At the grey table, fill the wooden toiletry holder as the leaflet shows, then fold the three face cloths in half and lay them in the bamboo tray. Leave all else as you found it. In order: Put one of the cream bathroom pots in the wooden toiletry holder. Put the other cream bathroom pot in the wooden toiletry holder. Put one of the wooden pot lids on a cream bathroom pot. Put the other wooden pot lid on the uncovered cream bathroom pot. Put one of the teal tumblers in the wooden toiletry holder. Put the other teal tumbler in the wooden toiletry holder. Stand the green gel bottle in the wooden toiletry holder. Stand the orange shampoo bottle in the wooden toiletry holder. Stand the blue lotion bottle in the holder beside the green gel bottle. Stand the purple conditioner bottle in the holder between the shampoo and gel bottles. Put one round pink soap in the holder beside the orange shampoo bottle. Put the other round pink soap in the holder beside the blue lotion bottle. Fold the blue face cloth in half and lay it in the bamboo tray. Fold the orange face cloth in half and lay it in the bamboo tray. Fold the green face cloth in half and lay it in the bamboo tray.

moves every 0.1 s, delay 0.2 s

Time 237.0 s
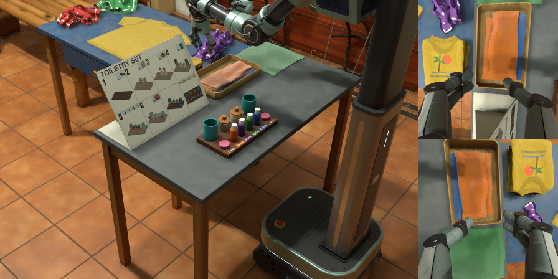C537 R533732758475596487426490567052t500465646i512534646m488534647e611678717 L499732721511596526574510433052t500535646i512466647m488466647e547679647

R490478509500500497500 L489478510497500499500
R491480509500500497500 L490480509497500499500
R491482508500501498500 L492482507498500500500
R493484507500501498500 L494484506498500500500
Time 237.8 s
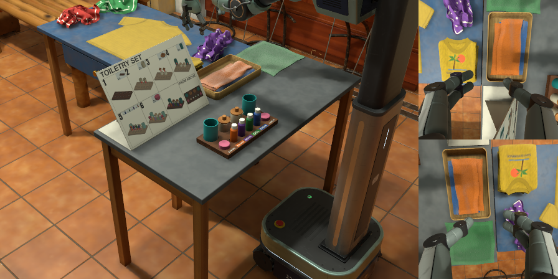C537 R525718766482598487426496567052t500465646i512534646m488534647e601662727 L491718728512597519574504433052t500535646i512466647m488466647e537663657

hold
R502499499
hold
hold
hold
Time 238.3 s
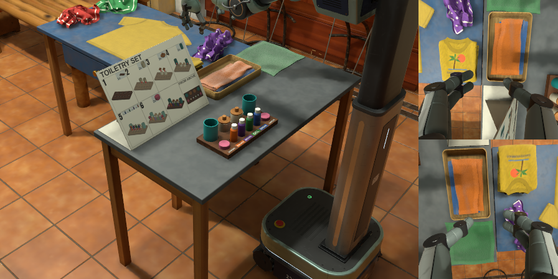C537 R525718766482598487426496567052t500465646i512534646m488534647e601662727 L491718728512598519574504433052t500535646i512466647m488466647e537662657

hold
hold
R502498498 L502499498
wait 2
L502498499
hold
R502500499 L502500498
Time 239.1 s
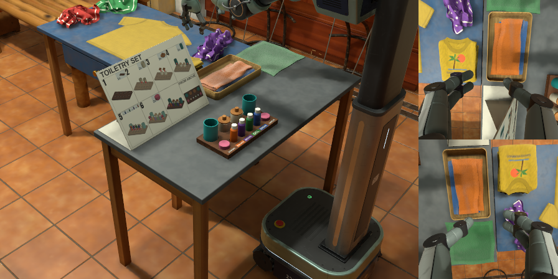C537 R526718766482598487426496567052t500465646i512534646m488534647e601662726 L491718728512597519574504433052t500535646i512466647m488466647e537663657

R503504498500500501500 L502504497501500500500
R504509497 L503509496501500501500
R505513496501500502500 L505513495502500501500
R506516495501500503500 L506515495503500502500
